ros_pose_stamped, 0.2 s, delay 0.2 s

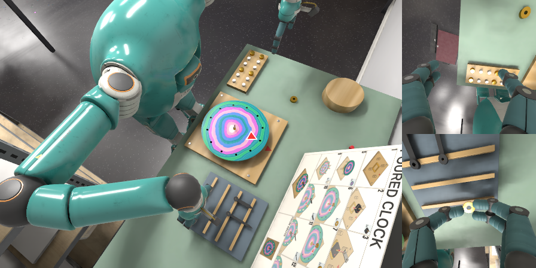R 379 -387 890, 2 1 -100, -16 -99 -2, 13, tips 0 -17 130, 12 14 130, -12 13 130. L 386 240 974, -1 0 -100, -1 -100 0, 110, tips 0 64 145, 12 -63 147, -12 -62 147. Base. Camera 489 -436 1594, -27 33 -90, 88 46 -10
right_pose: {position: {x: 0.3785, y: -0.3866, z: 0.8899}, orientation: {x: -0.997, y: 0.079, z: -0.008, w: 0.008}}
right_gripper: {position: 0.0130}
right_thumb: {thumb_x: 0.0000, thumb_y: -0.0168, thumb_z: 0.1296}
right_index: {index_x: 0.0115, index_y: 0.0140, index_z: 0.1303}
right_middle: {middle_x: -0.0115, middle_y: 0.0126, middle_z: 0.1305}
left_pose: {position: {x: 0.3859, y: 0.2397, z: 0.9740}, orientation: {x: -1.000, y: 0.004, z: 0.004, w: 0.001}}
left_gripper: {position: 0.1098}
left_thumb: {thumb_x: 0.0000, thumb_y: 0.0643, thumb_z: 0.1453}
left_index: {index_x: 0.0115, index_y: -0.0626, index_z: 0.1468}
left_middle: {middle_x: -0.0115, middle_y: -0.0625, middle_z: 0.1469}
base: {forward: 0.0000, left: 0.0000, turn_left: 0.000}

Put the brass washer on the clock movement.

right_pose: {position: {x: 0.3741, y: -0.2724, z: 0.9118}, orientation: {x: -0.998, y: 0.067, z: -0.005, w: 0.005}}
right_gripper: {position: 0.0000}
right_thumb: {thumb_x: 0.0000, thumb_y: -0.0141, thumb_z: 0.1284}
right_index: {index_x: 0.0115, index_y: 0.0118, index_z: 0.1294}
right_middle: {middle_x: -0.0115, middle_y: 0.0105, middle_z: 0.1292}
left_pose: {position: {x: 0.3861, y: 0.2398, z: 0.9738}, orientation: {x: -1.000, y: 0.004, z: 0.004, w: 0.000}}
left_thumb: {thumb_x: 0.0000, thumb_y: 0.0643, thumb_z: 0.1452}
left_index: {index_x: 0.0115, index_y: -0.0630, index_z: 0.1468}
left_middle: {middle_x: -0.0115, middle_y: -0.0627, middle_z: 0.1468}
base: {forward: -0.0001, left: 0.0002, turn_left: 0.000}
